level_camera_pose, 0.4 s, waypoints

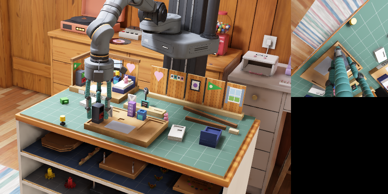R -128 616 1303, 0 100 0, -90 0 43, 53. Base. Camera 681, 3 38 92, 100 -7 0
R468654576500600500410500543053 B500500500

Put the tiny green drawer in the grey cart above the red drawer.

R468645576
